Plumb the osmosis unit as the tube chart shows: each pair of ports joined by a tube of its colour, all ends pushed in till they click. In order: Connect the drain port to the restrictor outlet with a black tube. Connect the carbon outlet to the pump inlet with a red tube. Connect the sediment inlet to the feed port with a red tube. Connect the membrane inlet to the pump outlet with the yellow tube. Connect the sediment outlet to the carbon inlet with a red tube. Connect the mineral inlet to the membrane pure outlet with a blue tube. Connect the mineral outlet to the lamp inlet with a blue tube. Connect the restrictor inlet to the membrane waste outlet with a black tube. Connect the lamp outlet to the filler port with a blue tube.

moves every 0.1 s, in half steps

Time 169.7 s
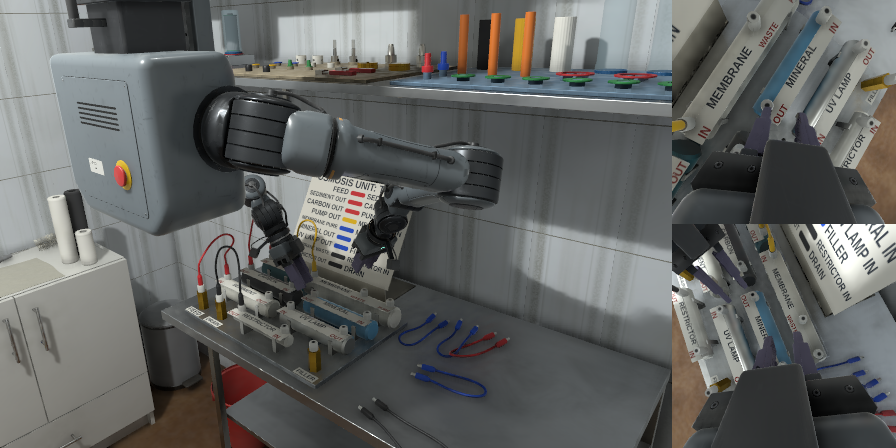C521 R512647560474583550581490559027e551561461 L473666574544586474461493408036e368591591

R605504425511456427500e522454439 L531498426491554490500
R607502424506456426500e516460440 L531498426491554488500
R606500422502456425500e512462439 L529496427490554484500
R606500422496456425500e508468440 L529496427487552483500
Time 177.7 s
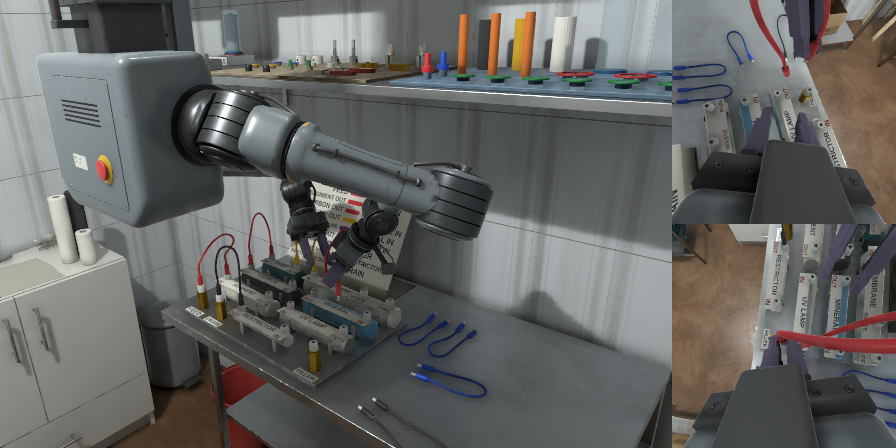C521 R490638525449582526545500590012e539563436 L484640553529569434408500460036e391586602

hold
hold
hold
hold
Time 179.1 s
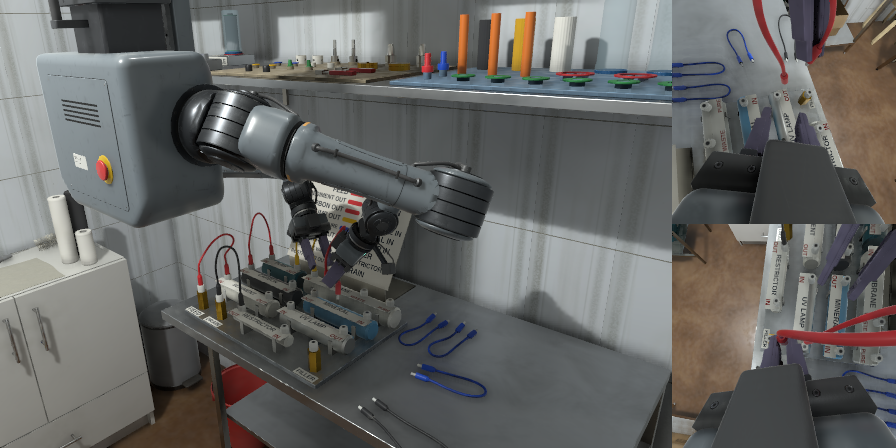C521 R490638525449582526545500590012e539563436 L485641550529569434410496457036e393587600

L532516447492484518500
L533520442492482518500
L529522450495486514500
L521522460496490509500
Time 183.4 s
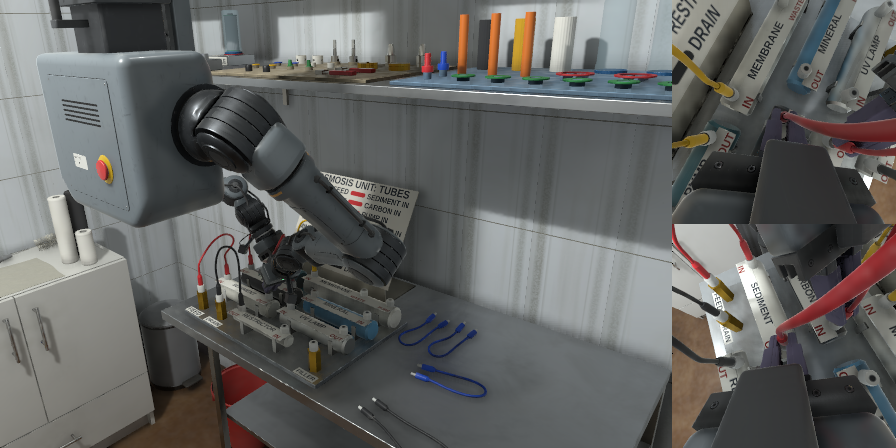C521 R446669579461571559583500555012e512600475 L461669596552581474455500410012e355590601

R501552487493500498500 L490538494
R500558484490502494500 L487538491501500506500
R502538485493502496500 L485536491
hold
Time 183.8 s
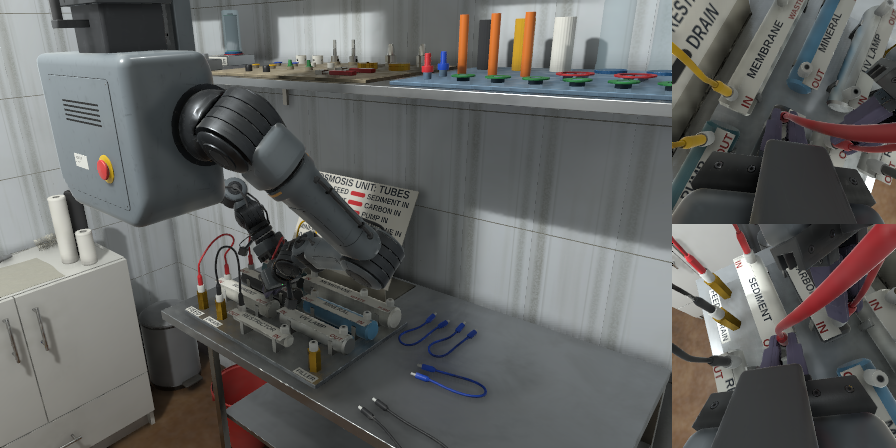C521 R446672579461571559584500555013e511602475 L461671596553581474455500411012e354590600

L485536489
L485536489502498510500
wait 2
R501526489 L488526493502500508500
R502516491493500496500 L493516496
R501506496495500497500 L497504497501500506500
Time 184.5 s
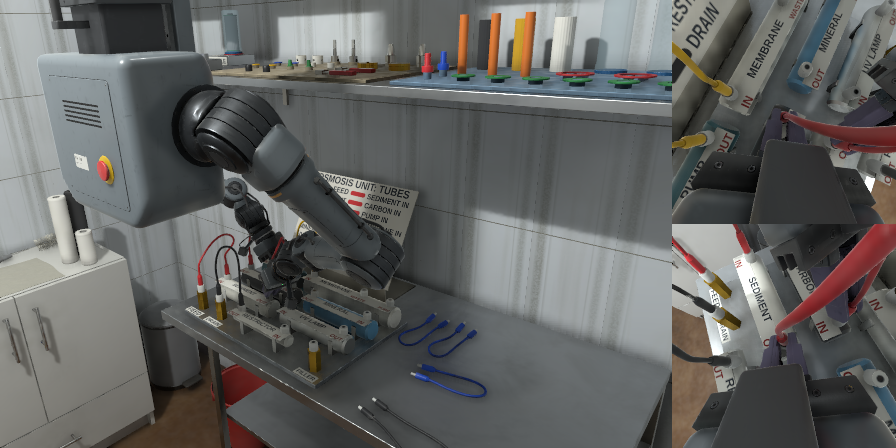C521 R446672579461571558583500555013e511602475 L461671596552581474455500410011e355591601

R500496500498500499500e502492510 L500496500500500502500
R500494502e504490509 L500494500
hold
L500494500500500500500
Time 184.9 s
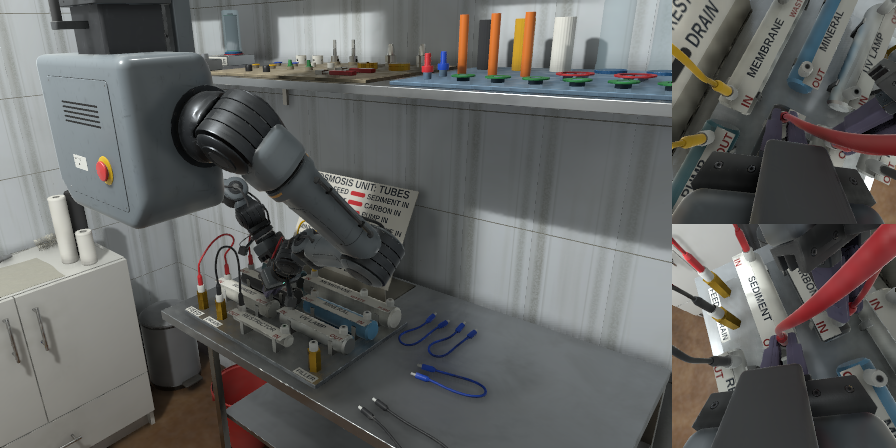C521 R446672579462573557583500555012e512601476 L461671596551582475456500410011e355591601

hold
R500494502502500500518 L500494500500500500519
R500496502 L500496500
R500498502
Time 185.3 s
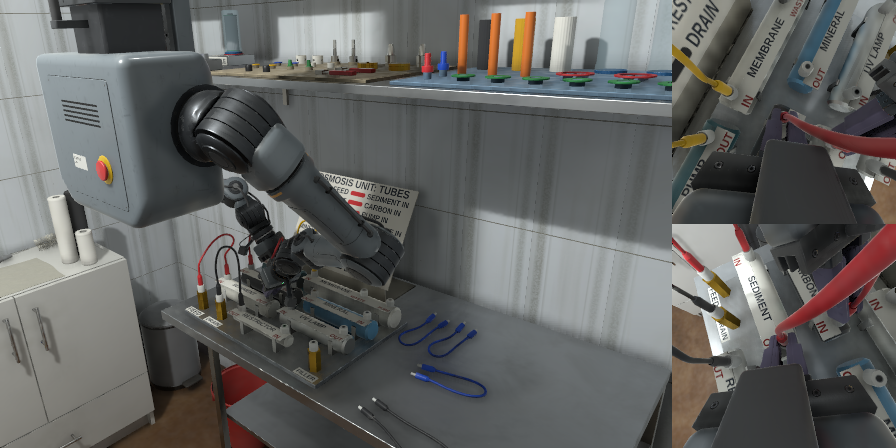C521 R446672579462573557583500555012e512601477 L461670596551582475456500410017e355590601

L500498500
hold
hold
hold
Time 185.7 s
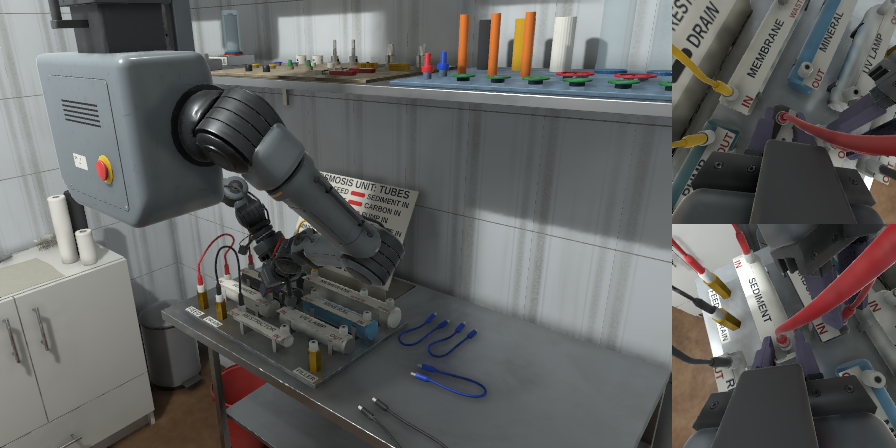C521 R446671579462572558583500555030e512601476 L461670596551582475456500410030e355590601

hold
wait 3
R501504498
hold
hold
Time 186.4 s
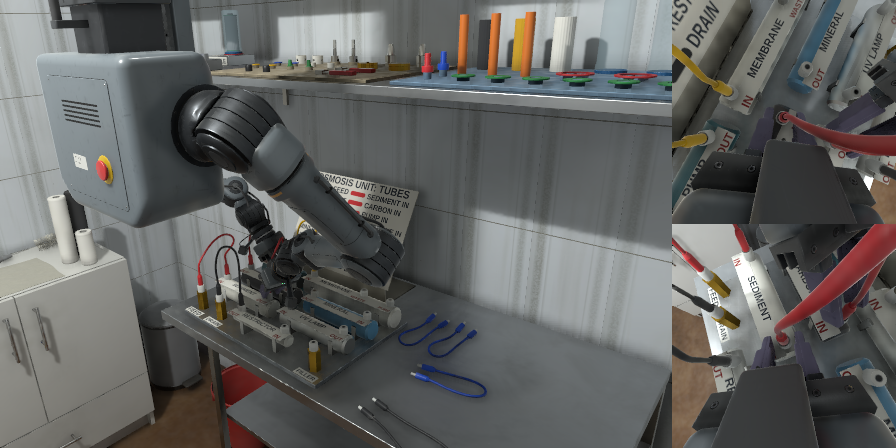C521 R446672579462572558583500555030e512601476 L461670596551582475456500410030e355590601

hold
R500496498 L499496502
R503492495 L497492503
R509484487 L489482507
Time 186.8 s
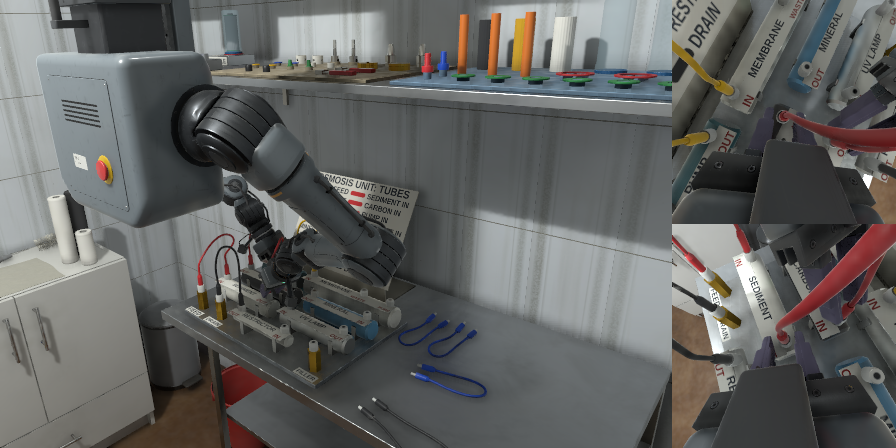C521 R447671578462572558583500555030e512601475 L460669596551582475456500410030e355590601

R514476480 L482472509
R519470477500500498500 L478464512
R525472477502498493497 L477460516500500500506e475470515
R543480483507490480500 L480452526
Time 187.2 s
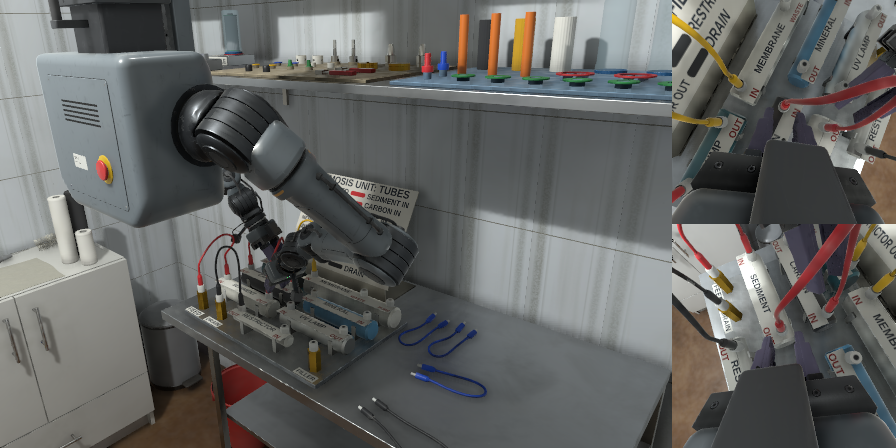C521 R452665573465573558582495556030e517598470 L455661599551582475456500410030e349585603

R565490488514484464500 L480444536
R587496493518478448500 L480434544
R599498492517472436500e539458490 L480426550
R604498495514470431500e538454497 L477422555
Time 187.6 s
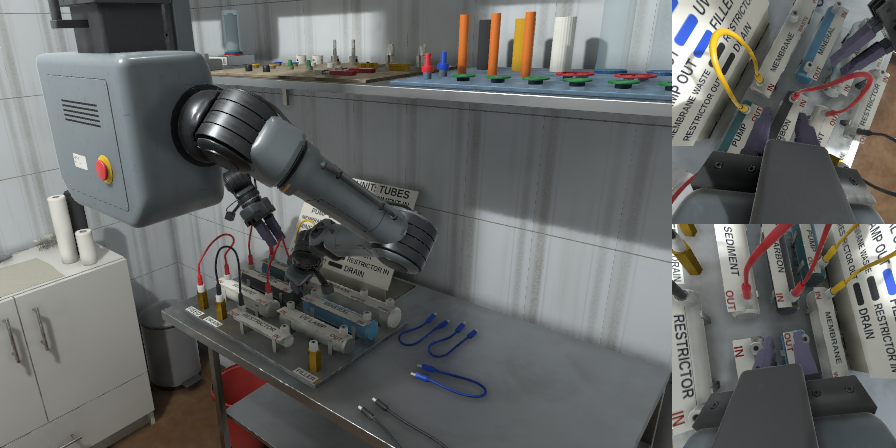C521 R471663571485576563560457567027e525590467 L450646609552582475456501410036e345577607

R606496494509470430500 L479420555
R605498492505468429500 L482422544500502500500
R605498492501468430500 L490424527498504500500
R607498492497470429500 L506430492498510500500
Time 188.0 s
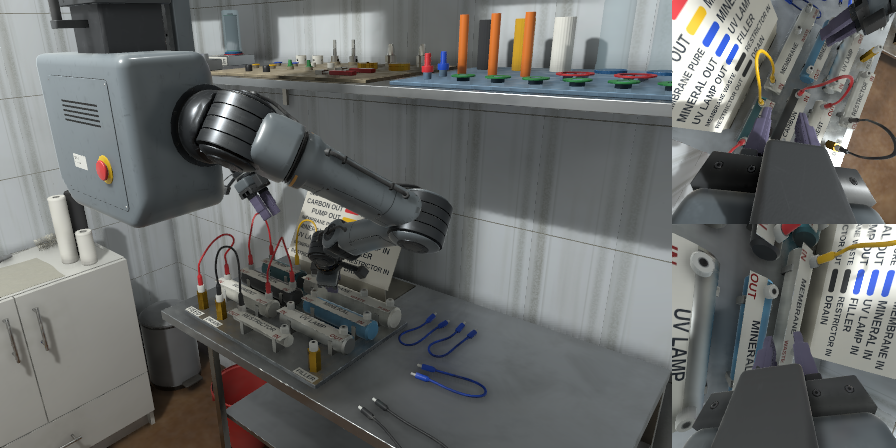C521 R495663569511575565512434574027e532581466 L447628617551582474454500411036e343569610

R607496492493470430500e522456513 L522440457498516499500
R607496490487472429500 L537462425496520499500
R605494491483472430500 L544480405496524499500e544502512
R603494491479472431500 L549492391495526497500e548502511
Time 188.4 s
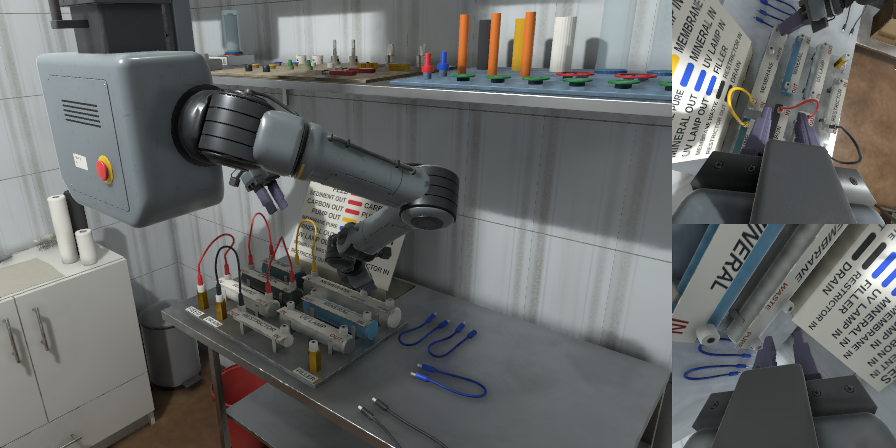C521 R518662567536570562463450578027e536572470 L456621600547581464440499420036e350568613

R605494491475476432500 L551496389495526497500
R600494490472478435500 L550498387495526495500
R592494490471480441500 L550500387495526495500
R570496493476486454500 L550500387493526496500e572508501
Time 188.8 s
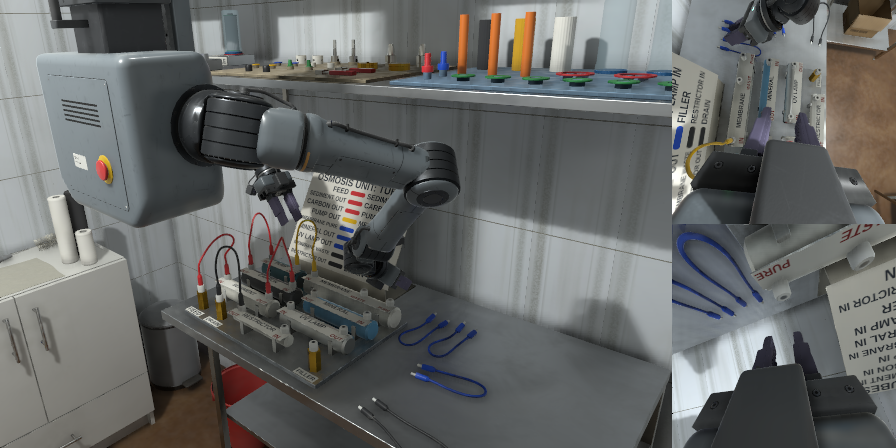C521 R539661565557560556435490576027e537564477 L467621574541577452425498433036e364573613

R544496495485492471500 L551498389492526494500e576504498
R518498500493496487500 L547498391492526494500e580516489
R506502499497500497500 L548500387492524494500
L547502389494524493500
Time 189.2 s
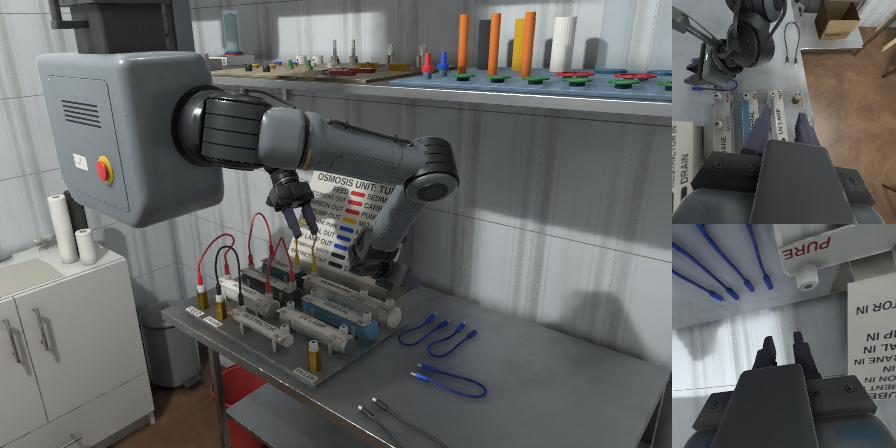C521 R543660565561557555433500574027e537562480 L478620550534573440414498449036e381575611

L539506402494522493500
L520520429494518493500
L501534461495512495500
L485538489
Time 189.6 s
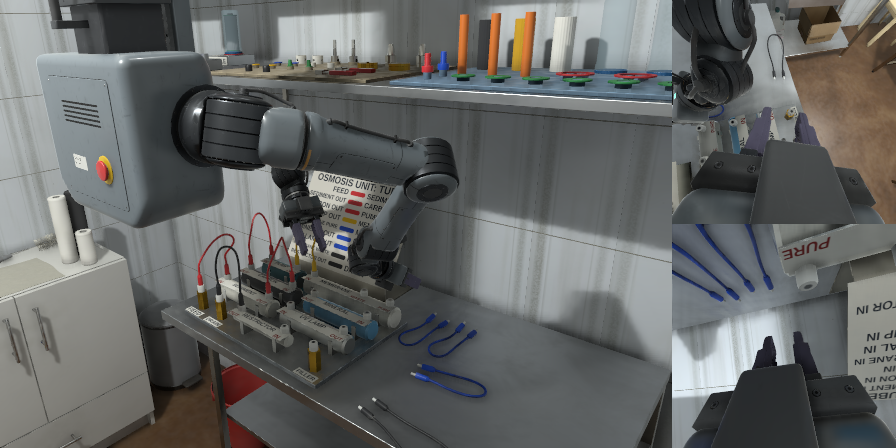C521 R543660565561557555433500574027e537562480 L481626537529569434408500460036e391580605

L477536508
L482526511
L489514507
hold
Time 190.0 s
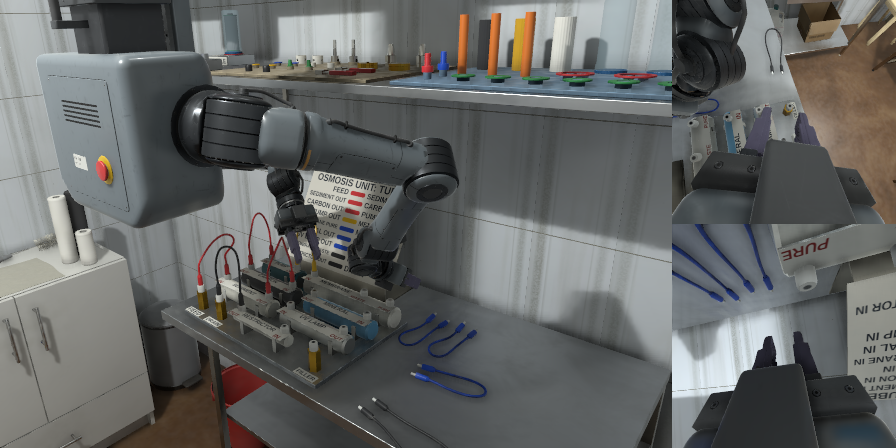C521 R543660565561557555433500574027e537562480 L478630538529569434408500460036e387583605

hold
hold
B500495500
B500483500
B500470500
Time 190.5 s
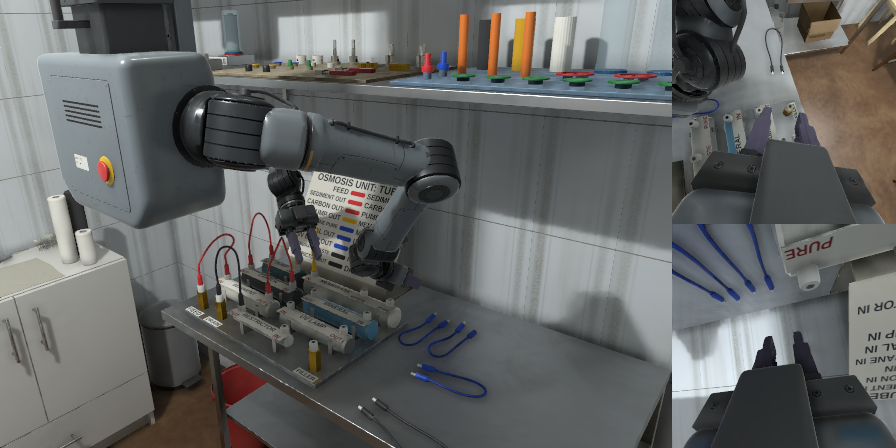C521 R545661564561557555433500574027e539562478 L479630537529569434409500460036e389583603

B500464500
B500469500
B500484500
hold
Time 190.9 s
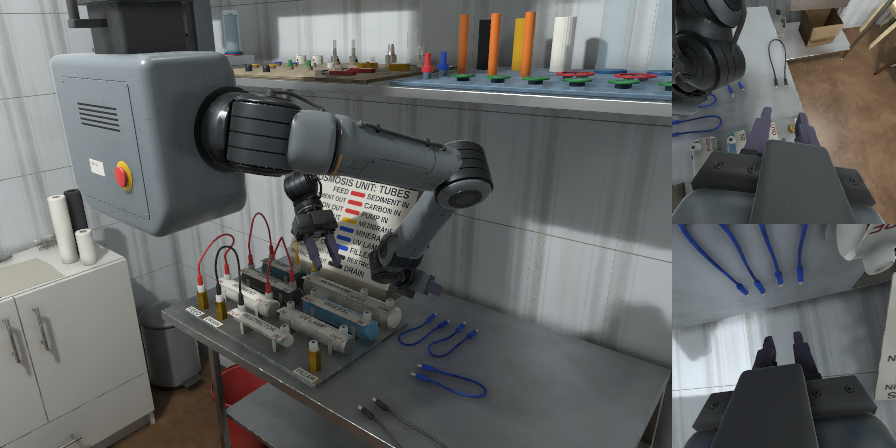C521 R556660554561557555433501574027e548562469 L490630527529569434408500460036e399583595

hold
hold
hold
hold
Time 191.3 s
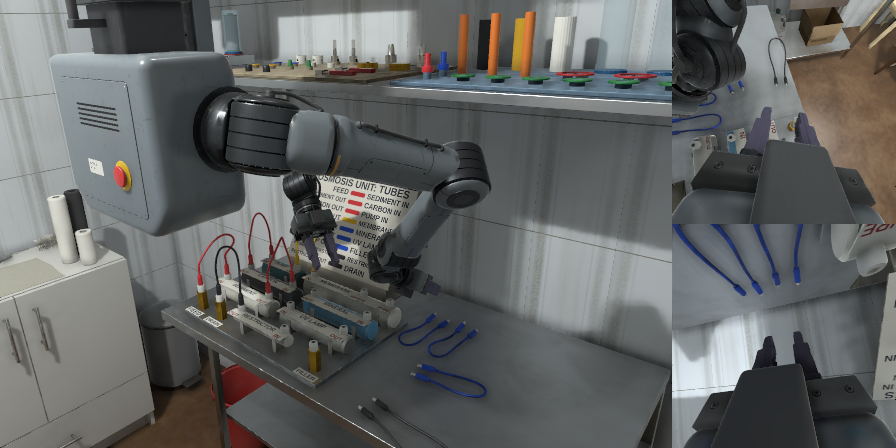C521 R554660555561557555433500574027e548562470 L489630528529569434409500460036e398583595

hold
R502504501
R505512503
R509530510
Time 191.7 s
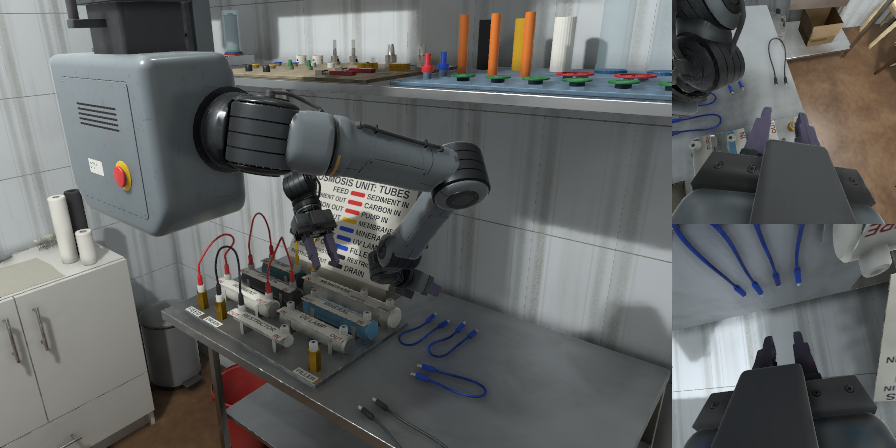C521 R555662555561557555433500574027e547563470 L489630528529569434409500460036e398583595

R516550517502500500500e480544511
R522564521e471556515
R524570521501500498500e465556523
R525570525e458564521
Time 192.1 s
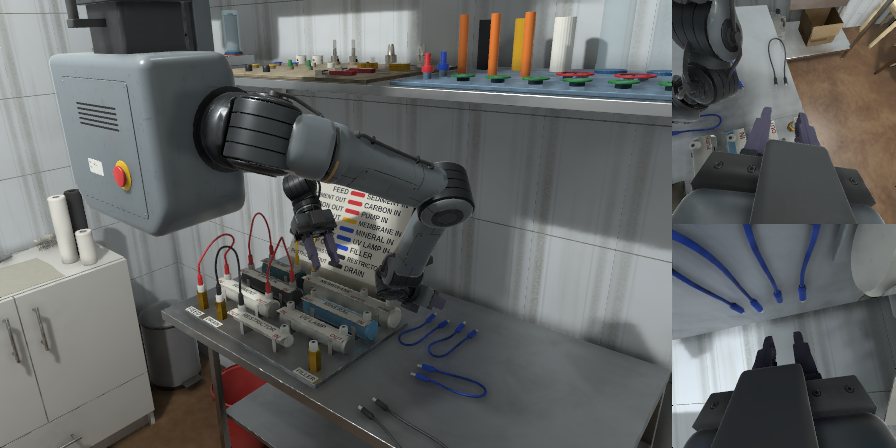C521 R560675560562556555433500574027e541573474 L489630528529569434409500460036e398583595

R524572521e453566518
R523564517
R518552516502500500500
R513534511
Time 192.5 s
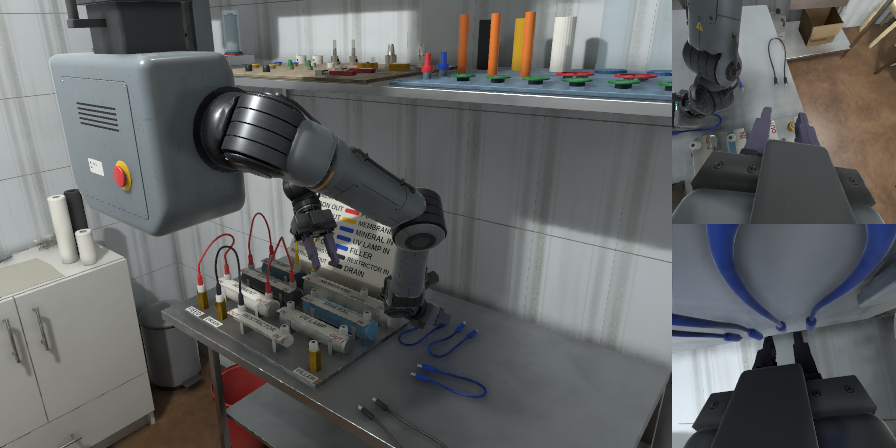C521 R565688564562555556433500574027e531586479 L489630528529569434409500460036e398583595

R508522506500500500473
R507510502
R502504501
hold
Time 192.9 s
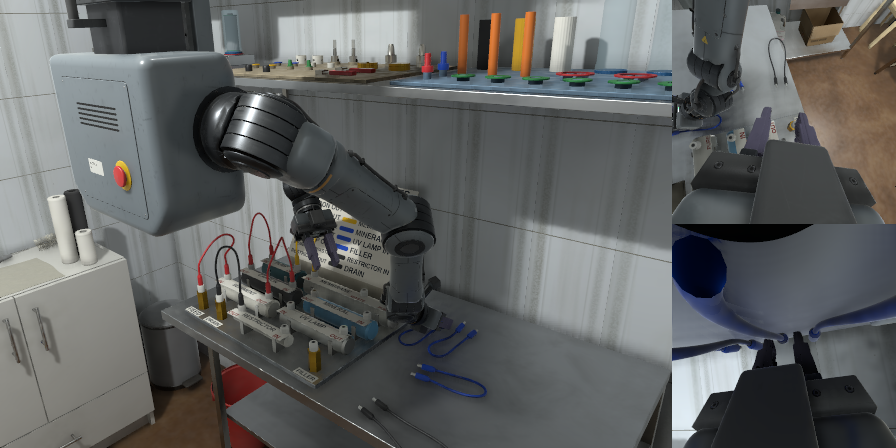C521 R566691565562555556433500574027e528589480 L489630528529569434409500460036e398583595

hold
hold
R500502500
hold
hold
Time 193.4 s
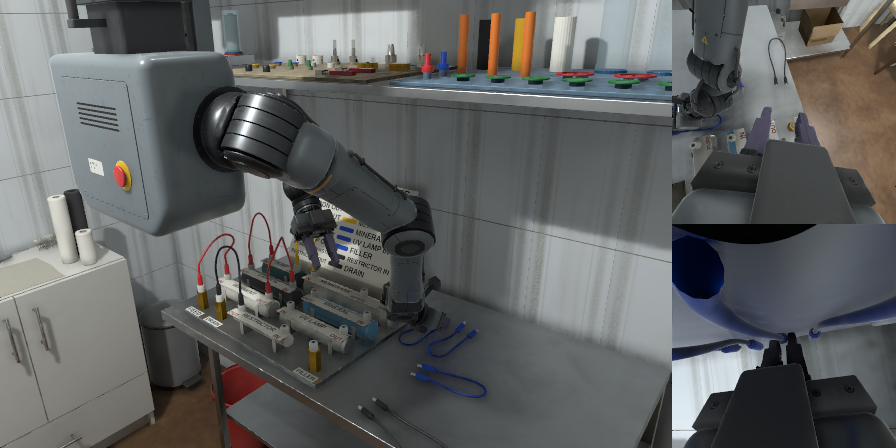C521 R566691565562555556433500574012e528589480 L489630528529569434409500460036e398583595

R500494500 L500504500
R500480500 L500508500
R502452501 L500520500
R502426500 L500532500
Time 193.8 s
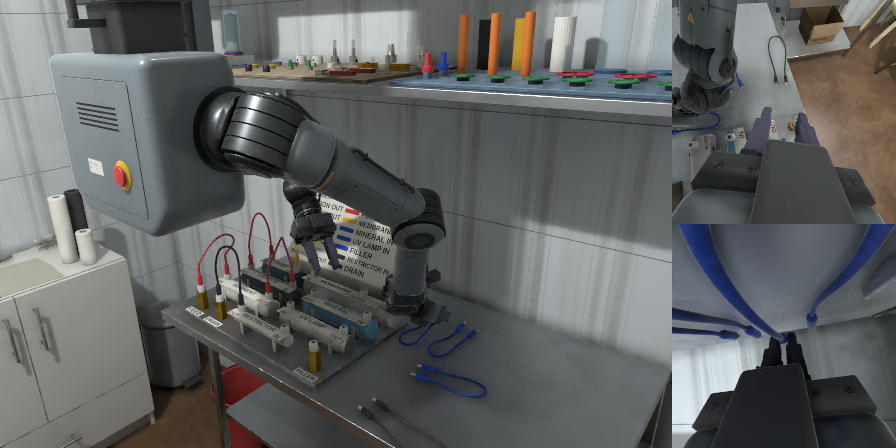C521 R566684565562555556433500574012e532585479 L489634528529569434408500460036e398583595

R500406498500500502500 L500536500
R492400492501502506500 L500534500
R471400474506504523500 L500526500
R448404455508508541500 L500514500
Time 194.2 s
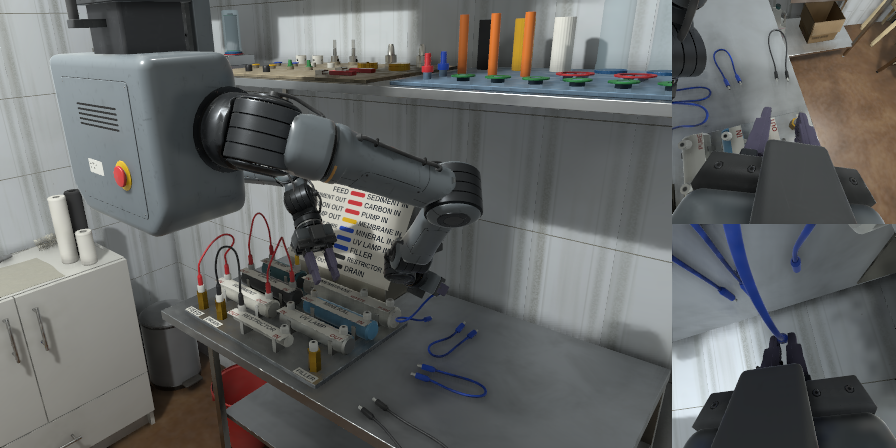C521 R561663561556561556436490576012e546570468 L489640529529569434409500460036e397586593

R428424433510512557500e543456384
R411446423511516569500e527468386 L500502500
R403466415507520577500e514478398 L500500500
R400476413503524578500e507480412
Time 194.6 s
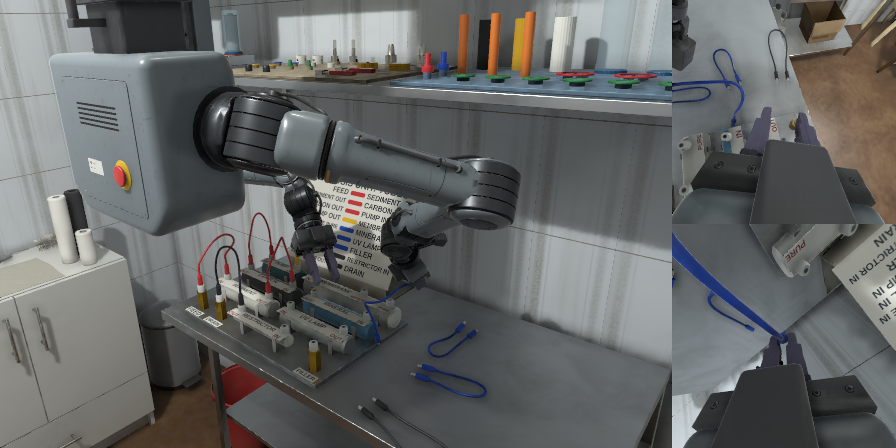C521 R542651544527579555460457581012e552563444 L489640528529569434409500460036e397586593

R402478413496526575500e502480425
R402478411490528575500e500478434
R401478409483530574500e498476443
R399478408479530573500
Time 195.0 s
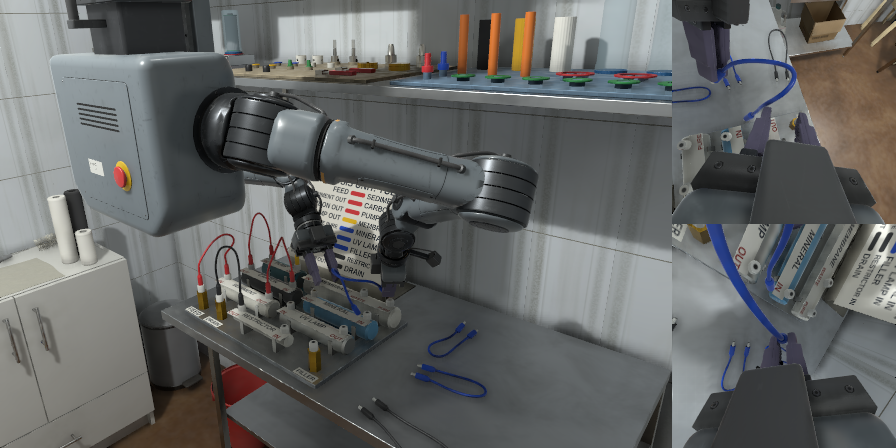C521 R521646525491588546505454589012e552558429 L489640528529569434409500460036e397586593

R399474408472530571500
R401474409467528568500
R409474415465528560500
R420478425465524552500
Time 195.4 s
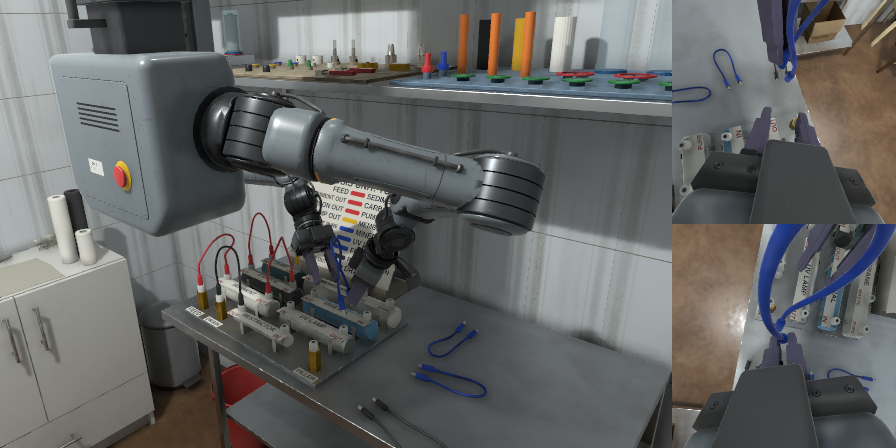C521 R500640506459586531539485591012e551555419 L489640528529569434409500460036e397586593

R446484448476516537500
R470492472486508520500
R489498488492502508500
R495500497497500503500
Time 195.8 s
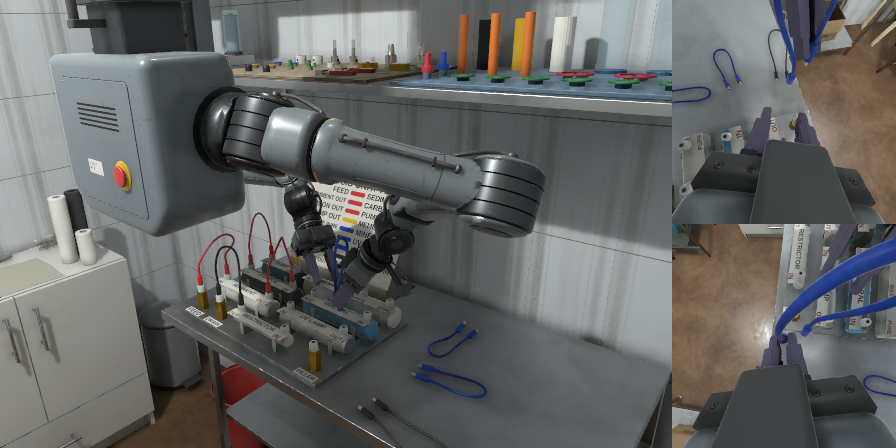C521 R495638501449582526545500590012e550554416 L489640528529569434409500460036e397586593

hold
hold
hold
hold
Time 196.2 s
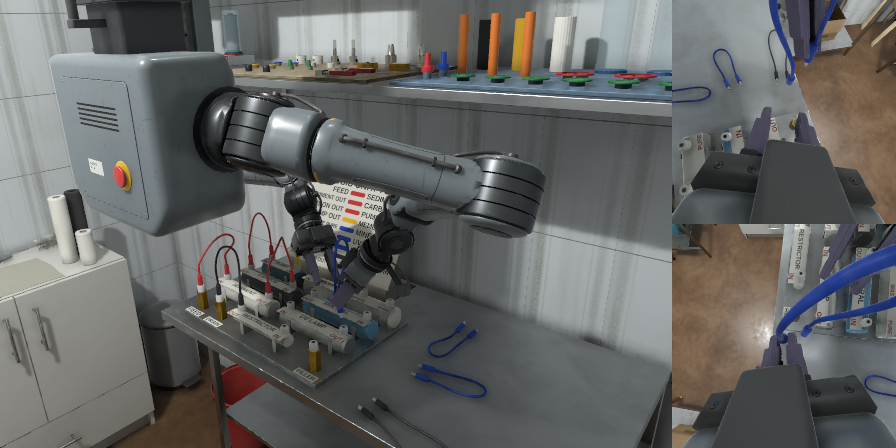C521 R494638500449582526545500589012e550555416 L489640528529569434409500460036e397586593

hold
L501502496
L504502491
L509504477498500500500
L514508464496500499500
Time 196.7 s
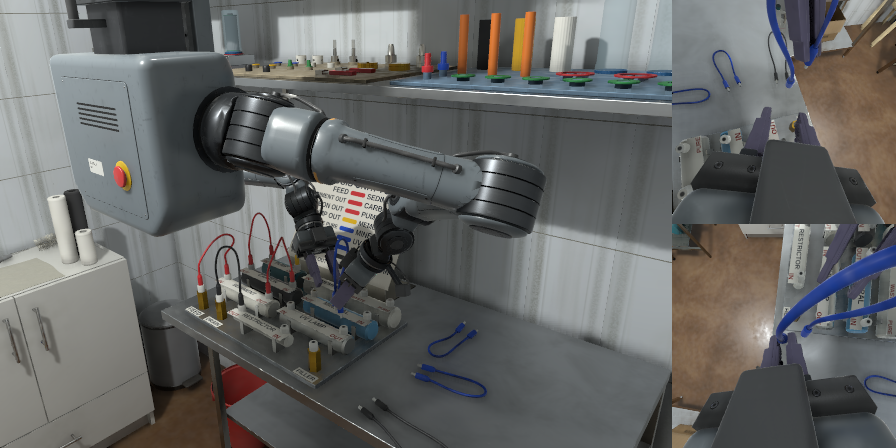C521 R494639500449582526545500589012e550555416 L490641526529569433409500460036e399587592

L517514452496500499500
L518516446496500499500
L519518452496500499500
L515520461
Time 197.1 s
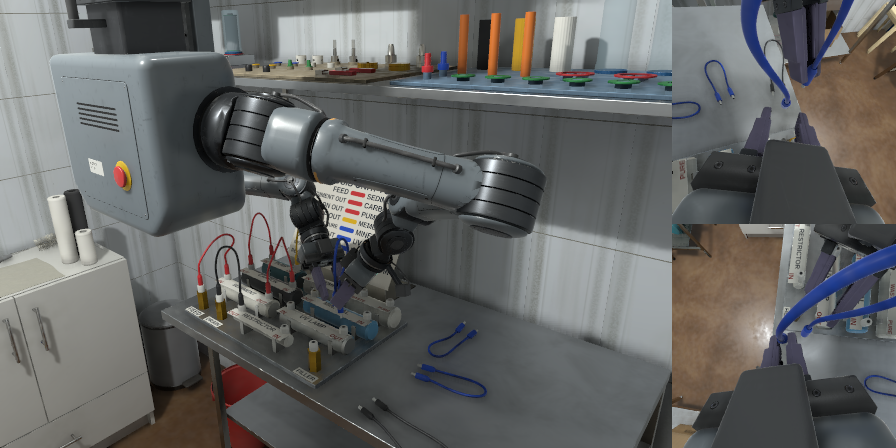C521 R494639500449582526545500589012e550555416 L494644515529566431408499460036e404591587

L512518472
L506516482500500500464
L504510491
L501504496
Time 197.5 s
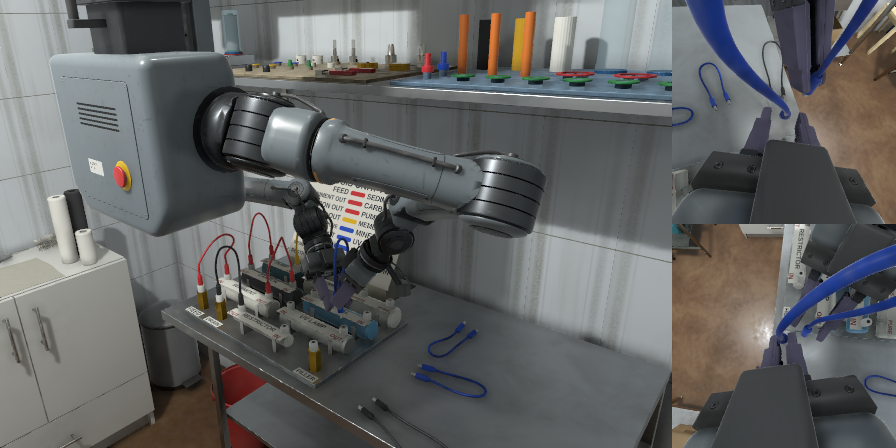C521 R494639500449582526545500589012e550555416 L495648511529566431408499460036e406593584

hold
hold
L502500500
hold
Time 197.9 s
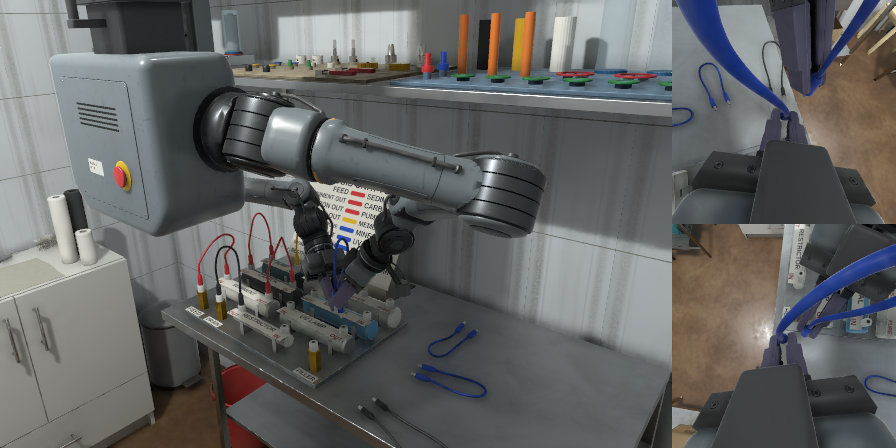C521 R494639500449582526545500589012e550555416 L496648511529566431408499460013e406594584

hold
hold
R504502507500504500500 L504502509500498502500
R507508521500510500500 L514504523503492503500
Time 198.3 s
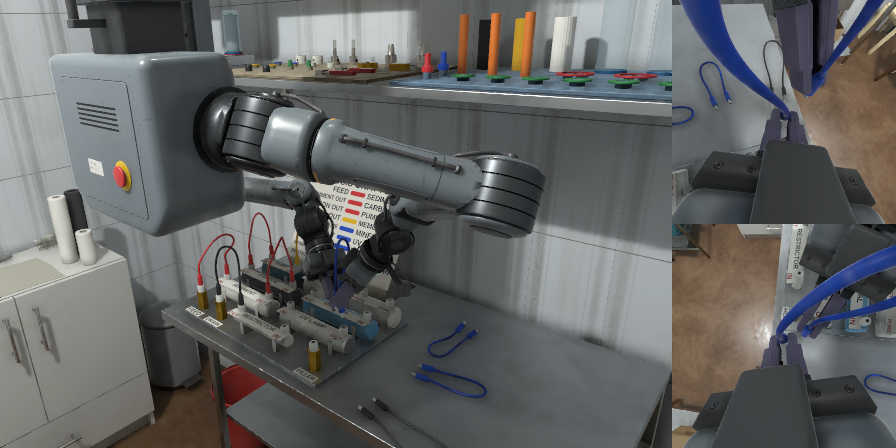C521 R495639501450582527547500588012e550555416 L496648512530566431409498459013e406593584

R518522547500522498500e506510525 L532510554508482506500
R526534572499534496500 L549518583511472512500
R535540592499542496500 L563522604514464513500
R539542598500548498500 L569524611515458511500
